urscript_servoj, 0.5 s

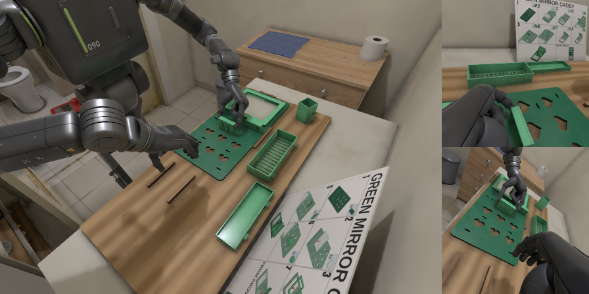R joints 72 50 -79 106 96 -57 -31, 416 -118 1004, 0 0 -100, 16 99 0, 65, tips 15 7 124, 21 87 126, 4 87 125, -13 86 122, -27 88 110. L joints 0 49 -23 118 55 -38 44, 387 153 921, -1 -69 -72, -100 3 -1, 39, tips 16 -11 124, 16 -85 126, 6 -45 63, -10 -43 56, -22 -42 51. Torso joints 390. Base. Camera 748 -315 1440, -44 51 -74, 79 60 -6
servoj([1.2526, 0.8747, -1.3861, 1.8576, 1.6750, -0.9911, -0.5387]) # right
rq_move(84) # right
set_thumb([0.015, 0.007, 0.124]) # right
set_index([0.021, 0.087, 0.126]) # right
set_middle([0.004, 0.087, 0.125]) # right
set_ring([-0.013, 0.086, 0.122]) # right
set_little([-0.027, 0.088, 0.110]) # right
servoj([0.0030, 0.8573, -0.4038, 2.0540, 0.9683, -0.6609, 0.7637]) # left
rq_move(152) # left
set_thumb([0.016, -0.011, 0.124]) # left
set_index([0.016, -0.085, 0.126]) # left
set_middle([0.006, -0.045, 0.063]) # left
set_ring([-0.010, -0.043, 0.056]) # left
set_little([-0.022, -0.042, 0.051]) # left
set_torso([0.390])
set_base([0.000, 0.000, 0.0000])

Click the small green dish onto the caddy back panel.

servoj([1.2527, 0.8741, -1.3860, 1.8565, 1.6755, -0.9915, -0.5392]) # right
set_little([-0.028, 0.090, 0.109]) # right
servoj([0.0023, 0.8555, -0.4061, 2.0474, 0.9719, -0.6512, 0.7558]) # left
rq_move(192) # left
set_thumb([0.018, -0.049, 0.115]) # left
set_index([0.019, -0.048, 0.117]) # left
set_little([-0.021, -0.042, 0.051]) # left
